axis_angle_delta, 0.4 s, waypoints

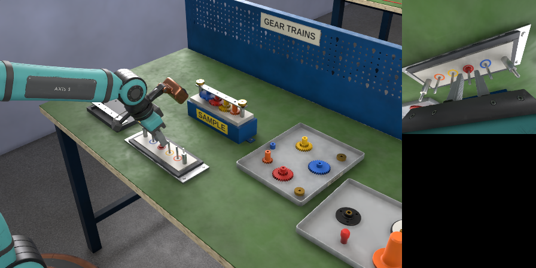R 496 -245 52, 32 -18 -93, 49 87 0, 26. Camera -459 -861 834, 74 37 -56, 42 -91 -5

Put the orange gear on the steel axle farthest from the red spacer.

position: 0.8 -3.5 5.3; rotation: -0.03 -0.01 -1.00 1.5; gripper: 2.9
